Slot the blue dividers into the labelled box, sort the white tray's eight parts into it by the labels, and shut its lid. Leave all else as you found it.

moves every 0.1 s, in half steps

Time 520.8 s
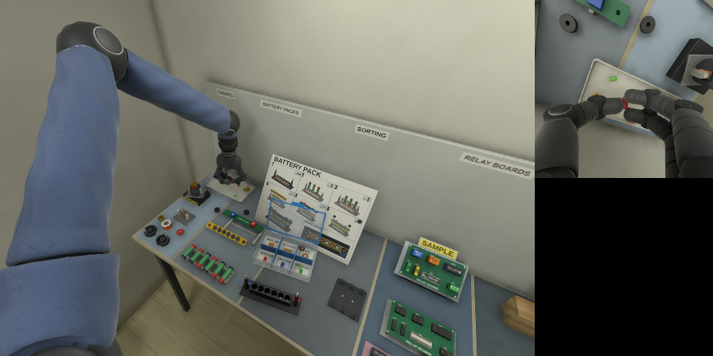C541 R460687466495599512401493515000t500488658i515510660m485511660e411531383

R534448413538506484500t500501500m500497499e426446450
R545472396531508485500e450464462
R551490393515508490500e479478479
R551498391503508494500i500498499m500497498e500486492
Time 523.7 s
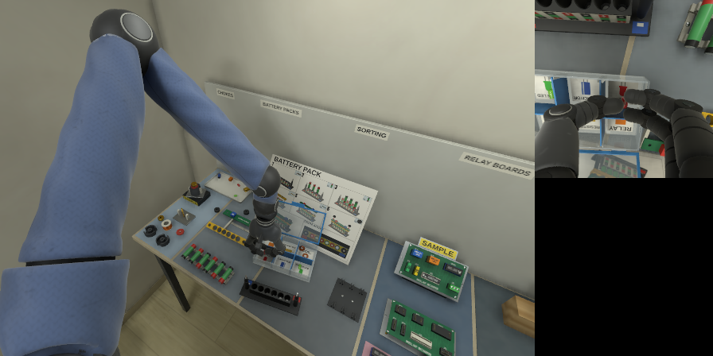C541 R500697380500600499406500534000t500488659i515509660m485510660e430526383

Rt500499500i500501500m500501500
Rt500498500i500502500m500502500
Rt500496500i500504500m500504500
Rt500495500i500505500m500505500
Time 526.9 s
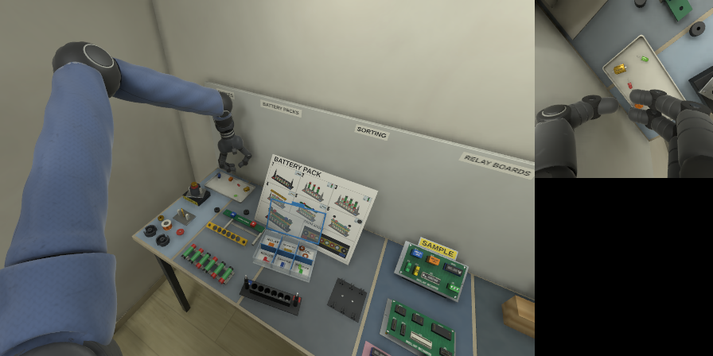C541 R466676480515599504406516470013t500481659i515517660m485517660e403540386

hold
R501500499t500499500i500501501m500501500
R501520499503500500500
R501542499504500499500i500501500
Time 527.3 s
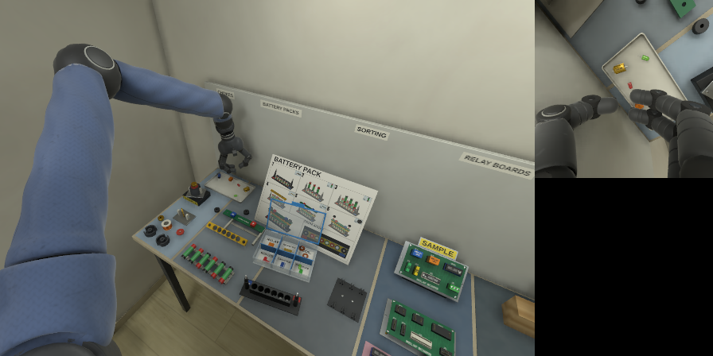C541 R466679481515599505406516471015t500481659i515518660m485518660e403541387

R500558497506500497500
R500564497507498499500
R500566497507498499500
R503566497507500499500
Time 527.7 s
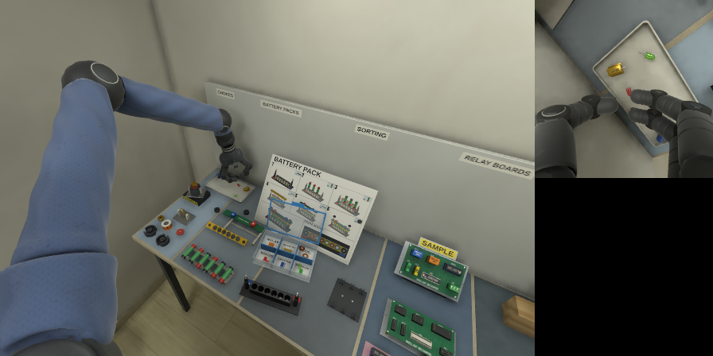C541 R466694481517598509406519471015t500480659i515518660m485518660e400550390

R500556497
R500544497504498499500
R500534497
R499528496
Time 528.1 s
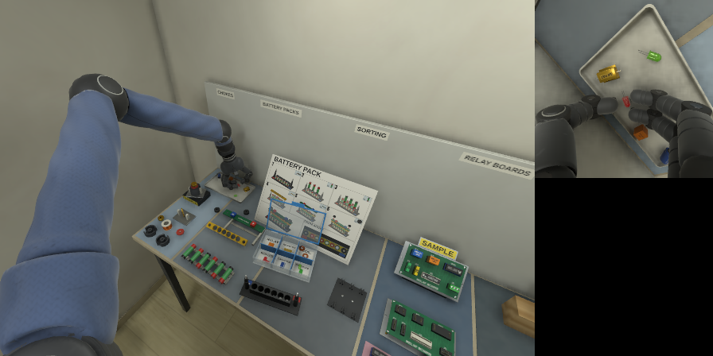C541 R467704481517598511407520470015t500480659i515518660m485518660e399558392

R500516497
hold
Ri500501502m500501500
Ri500502502
Rt500504500i500499502m500497500
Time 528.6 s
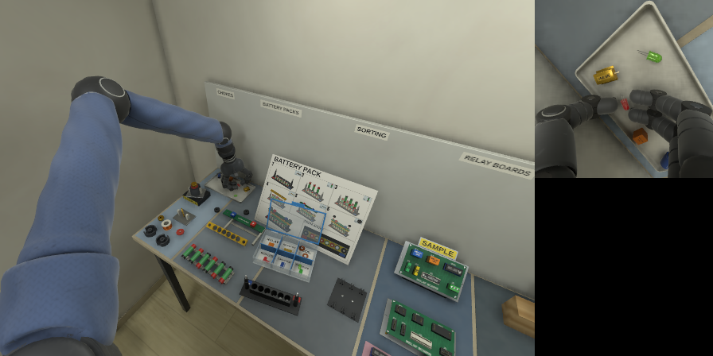C541 R467706481517598511407520470015t500480659i515517659m485518660e400559392

Rt500505500i500497502m500495500
Rt500505500
R500500497t500504500i500497501m500495500
Rt500504500i500496501m500495500
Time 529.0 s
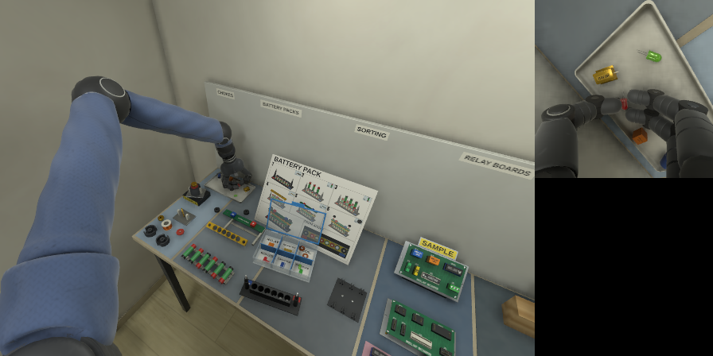C541 R466706481517598511407520470005t500486659i515514659m485513660e400559392

Rm500495500
Rt500499500i500496501m500499500
Rt500500499i500501500m500499499
Rt500502498i500501500m500498498
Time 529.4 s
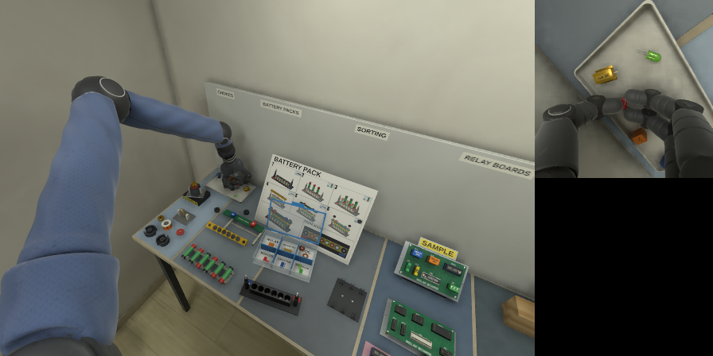C541 R466706481517598511407519470001t500487659i515510659m485510661e400559393

Ri500501500
Rm500498499
hold
hold
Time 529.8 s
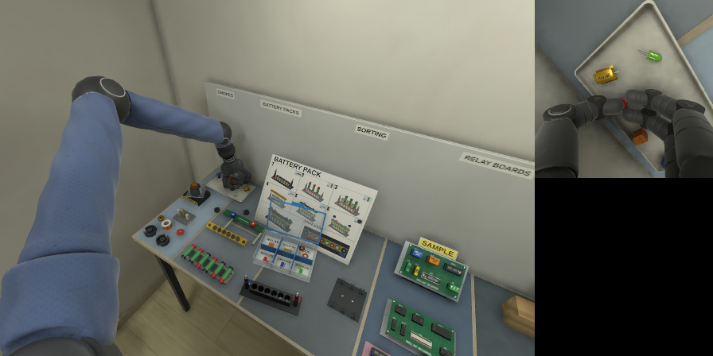C541 R466706481517598511407520470000t500488657i515511659m485509659e400559393

R500492497i500499500
R500484497
R500472497
R499460496
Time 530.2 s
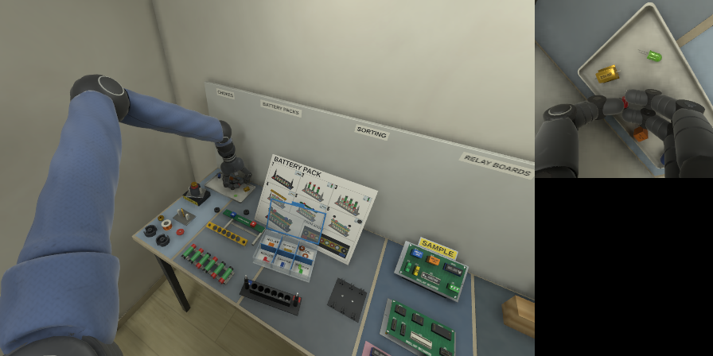C541 R467704481517598511407520470000t500488657i515511659m485509659e399558392

R499454496t500501500i500500501
R500456497
R501472499
R501488499
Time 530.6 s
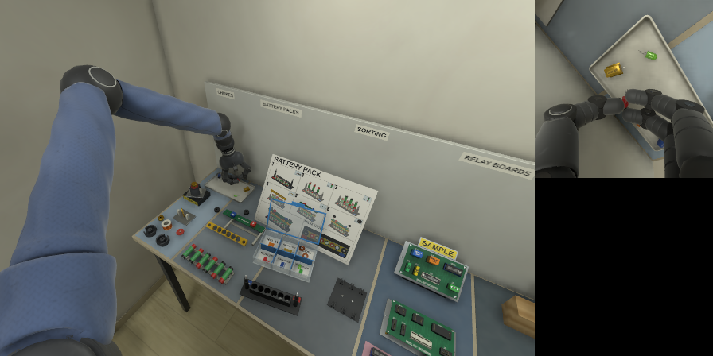C541 R466696481517598511407520470000t500489658i515511660m485508659e398552390

Ri500499499m500499500
Rt500501500
R499492496i500498499
R500468492506502503500i500499500e514480497
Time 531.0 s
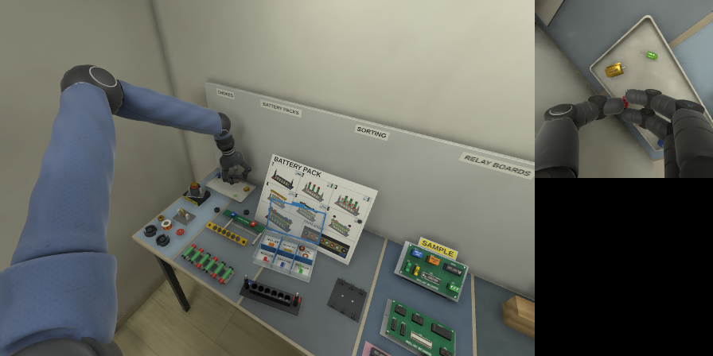C541 R466695481517598511407520470000t500489658i515511659m485508659e398552390

R503440480513506507500
R508426449526508514500
R510428418536510518500
R516450392530512515500
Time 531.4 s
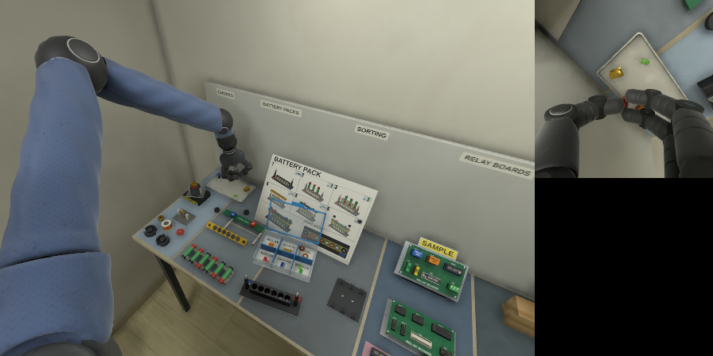C541 R468682472509596528404516479000t500489658i515511660m485508659e398534382

R517476380520516511500
R520496377509518508500m500499500
R520500377499520507500t500502499i500498499
R525498377494522506500e514472486
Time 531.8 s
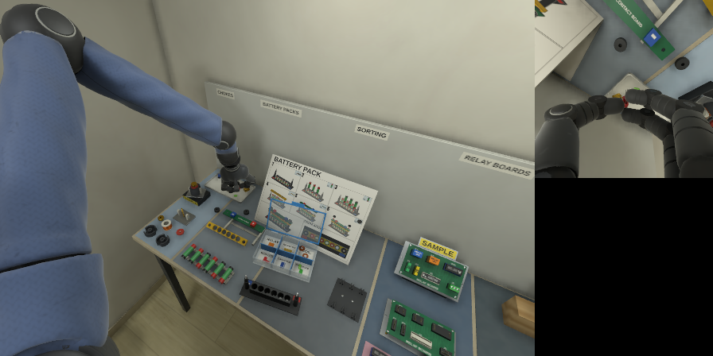C541 R472680446507593535401510493000t500489658i515511660m485507659e398523375

R530496375494522506500e522472488
R535496375494522506500t500502499e527478493
R541496378494524506500e528484497
R547498381493524504500m500499500e534488500
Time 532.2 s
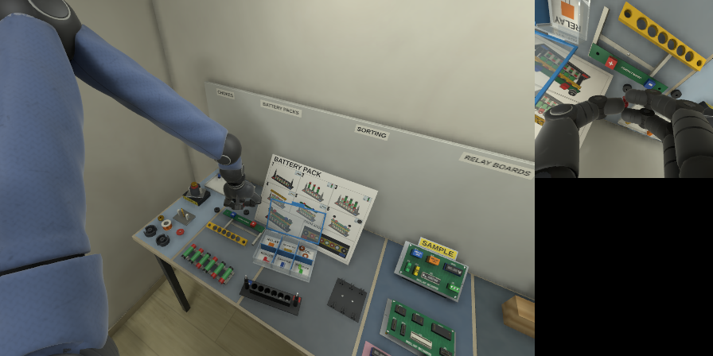C541 R480679420508594532401506510000t500489658i515511660m485507659e403516371

R551498385494522503500e541490504
R554498388492520503500e547494507
R557500388484520504500e554498511
R555514395472518512500e568512522
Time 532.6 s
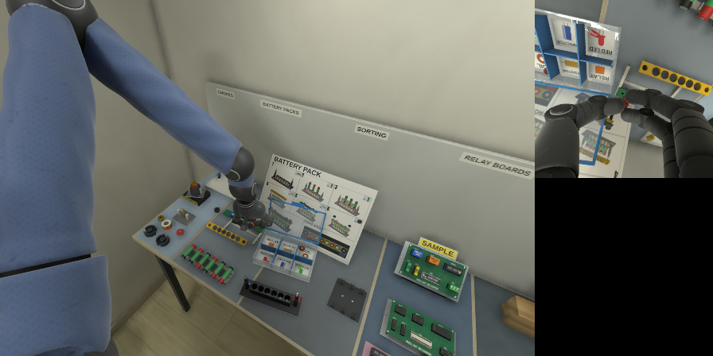C541 R492680395510596524403504525000t500489658i515511660m485506659e413512371

R550534406462516516500i500497499e582532536
R537556436465512516500e578550546
R522568466476510513500
R510562484
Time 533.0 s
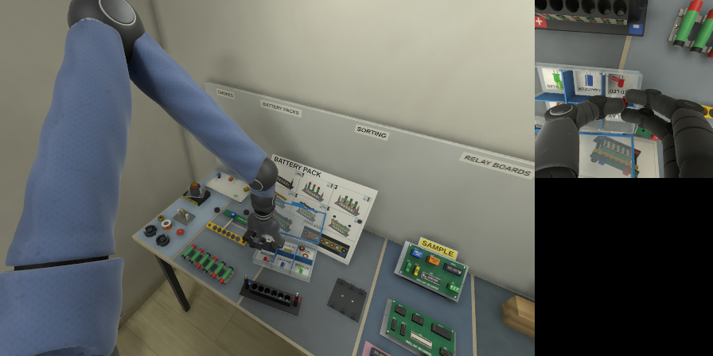C541 R500691380500600502406500534000t500489658i515511660m485506659e429520379

R501544493496502501500i500498499
R499522496
hold
hold
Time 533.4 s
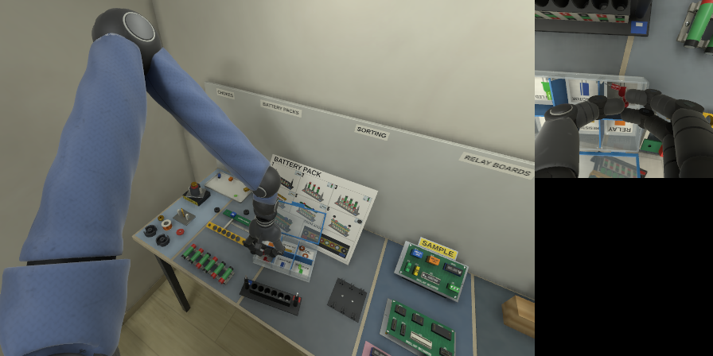C541 R500698380500600500406500535000t500489658i515511660m485506659e432525383

hold
hold
Rt500501500i500499500
Rt500499500i500501500m500501500
Rt500498500i500502500m500502500
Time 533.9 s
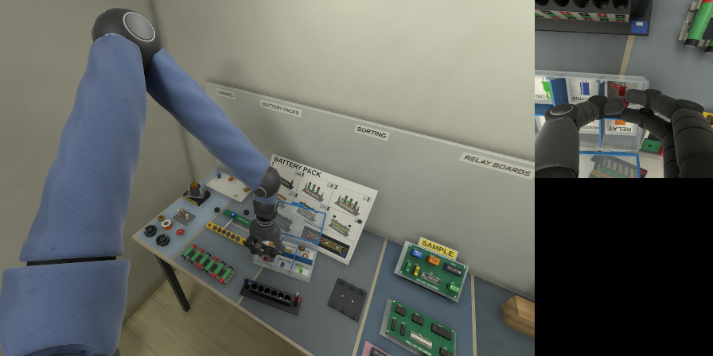C541 R500698380500600500406500535000t500489658i515511660m485506659e432525383

Rt500496500i500504500m500504500
Rt500494500i500506500m500509500
Rt500494500m500509500
Rm500507501
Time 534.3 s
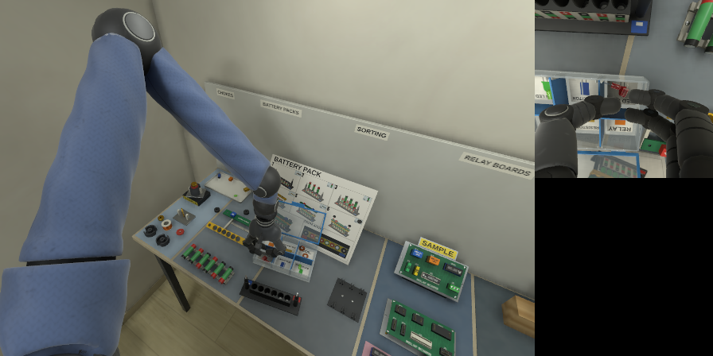C541 R500698380500600500406500535007t500484658i515516660m485512659e432525383

hold
hold
R500494497
R500472497
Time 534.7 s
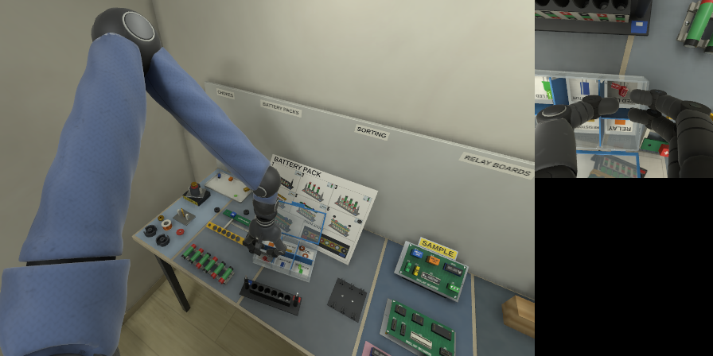C541 R500697380500600500406500535013t500482658i515517660m485517660e431525383

R497444500501500499500
R486422517514500494500
R472416540527500487500e437440453
R454438567535500484500
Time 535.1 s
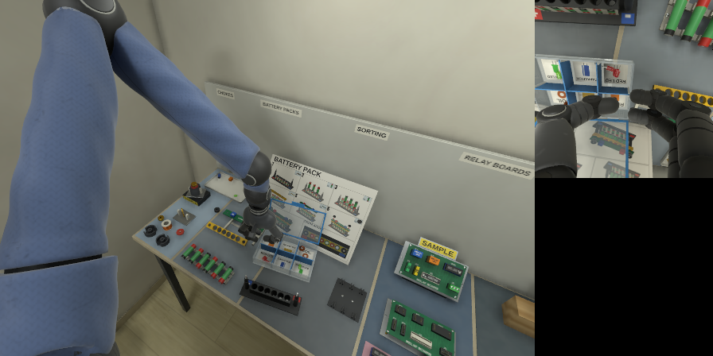C541 R496681387506599513406501535013t500482658i515517660m485517660e421514374

R444468588537500485500
R440492601525500494500
R440500604513500501500e456512499
R443500604509500503500e466512500
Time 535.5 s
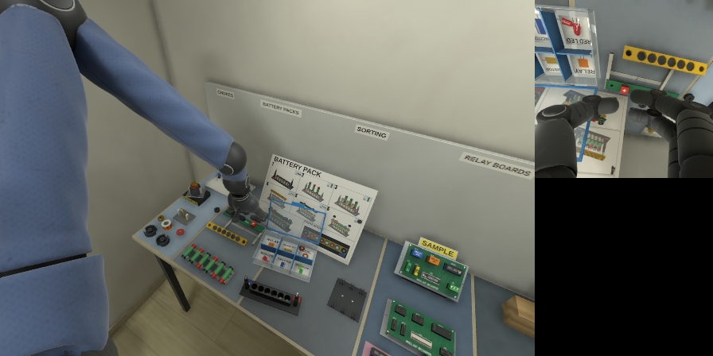C541 R485680406510596528406499535013t500482658i515517660m485517660e407513370

R443496604507500504500e472516503
R445494605507498504500e477520509
R450496608506500503500e486524514
R455498609506500503500
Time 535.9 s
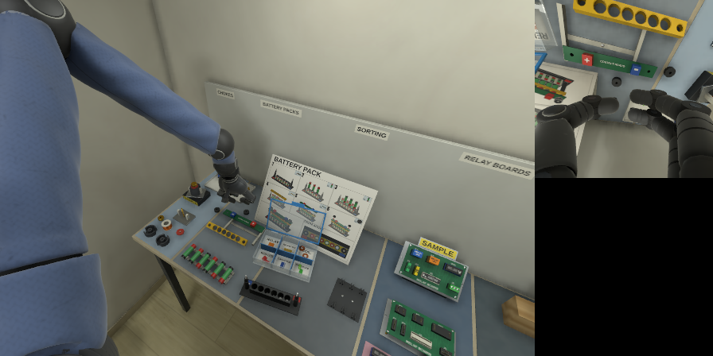C541 R471679433507595532406495535013t500482658i515517660m485517660e400515370

R457498612507500504500
R463498612507500504500
R467496614506500503500
R469496612507500501500
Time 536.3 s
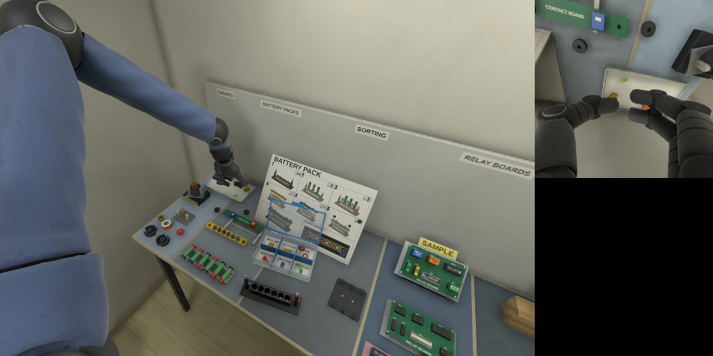C541 R464680455505594535407492535013t500482658i515517660m485517660e399521374

R470498613507500501500e522540532
R472502615501498504500e536546538
R476506613493498504500
R481526596489500503500
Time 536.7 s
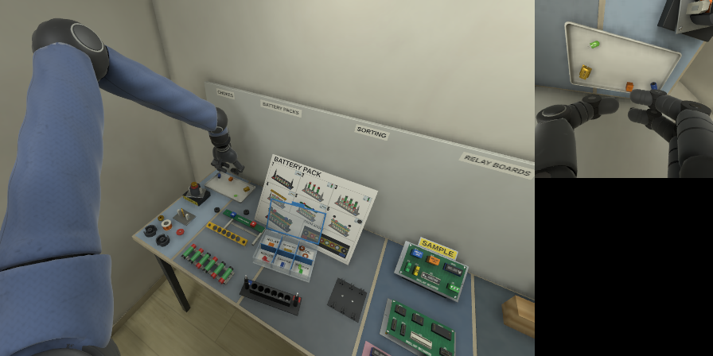C541 R457681481503594533407491534013t500482658i515517660m485517660e404529381

R485546572489500503500
R492554540493500501500
R496550516
R499528501501500501500
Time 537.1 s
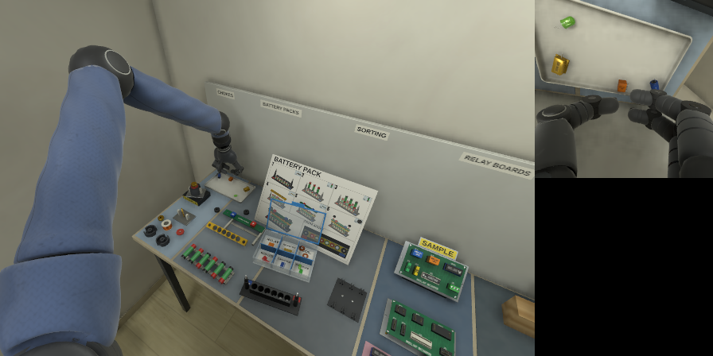C541 R454693492503596527407493535013t500482658i515517660m485517660e409542388

hold
R501496496
hold
hold
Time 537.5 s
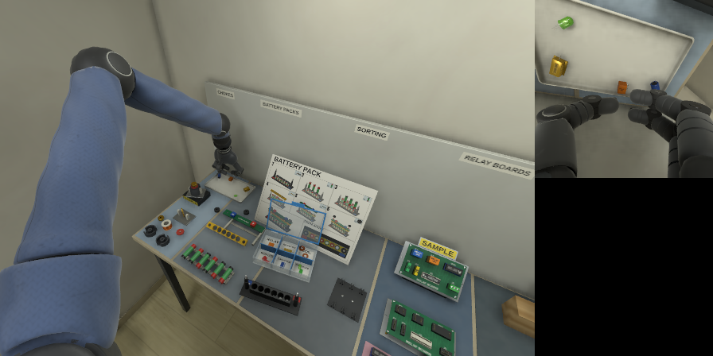C541 R454694492502596527407492535013t500482658i515517660m485517660e409543389

hold
R501516499483494497500t500496500i500504500m500504500
R501532499467488493500
R504540501466486492500i500503500
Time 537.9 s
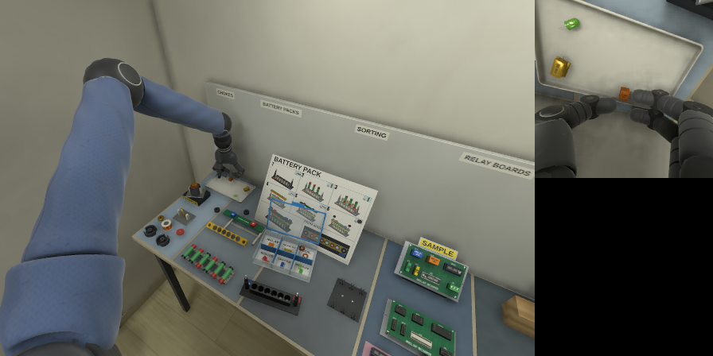C541 R455699492504599513405500531020t500478658i515521660m485520660e412549392

R501536501474490495500
R501530499486494497500
R499524496
R499512493
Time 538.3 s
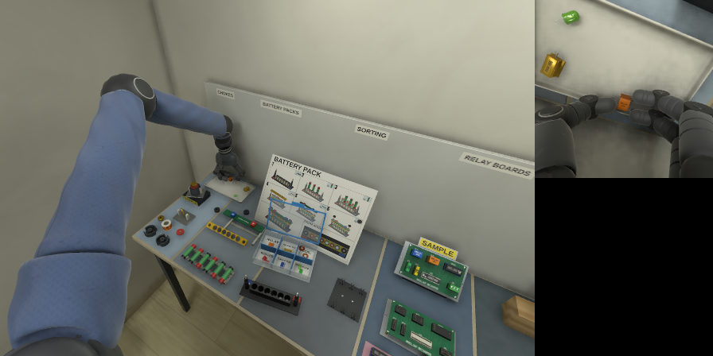C541 R455705492506600504404505527020t500478658i515521660m485519657e415559396

R501508493m500502503
hold
hold
Rt500505501i500497501m500496500
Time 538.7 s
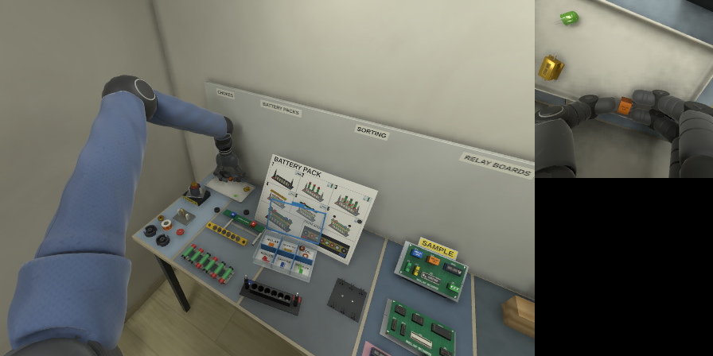C541 R455706491506600504404505527021t500478658i515521659m485521660e415560396

Ri500496501m500495500
Rt500505500i500496501m500495500
Rt500504500i500496501m500494500
Rt500498499i500496500m500500499
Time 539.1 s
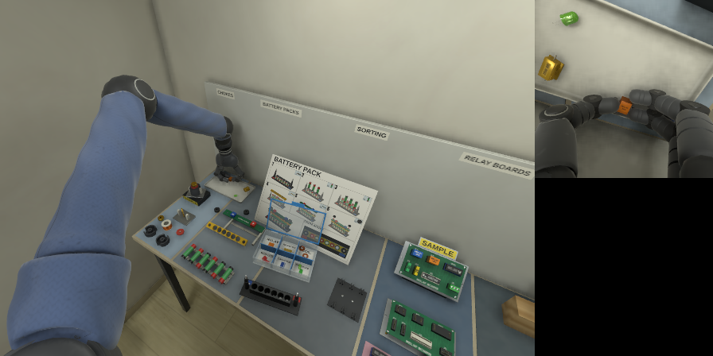C541 R455706491506600504404505527012t500482659i515516660m485518661e415560396

Ri500495500
Rt500498500i500495500
Ri500496501
Ri500496501
